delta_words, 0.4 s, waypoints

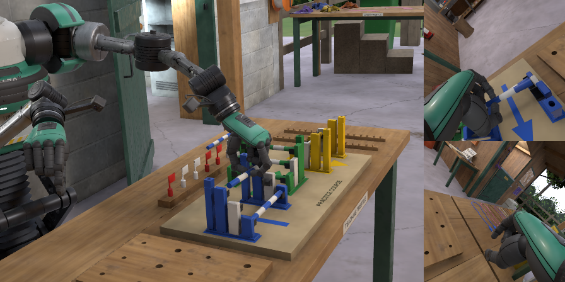R -303 373 968, 9 91 -41, 18 -42 -89, 12, tips 15 28 124, 15 66 125, 6 43 74, -10 40 66, -21 39 60. L 56 431 1116, -2 100 -1, -87 -1 49, 1, tips 17 -34 106, 19 -56 107, 7 -45 63, -10 -43 56, -22 -42 50. Base. Camera 1345, -2 30 95, 100 6 0

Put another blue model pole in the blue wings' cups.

R up 1 away 1 close 1t500500500i500500500m500500500r500500500l500500500 L right 2 down 19 near 3 ccw 2 tipright 1 close 1t501496498i501505497m500500501r500501500l501500500 B500500500
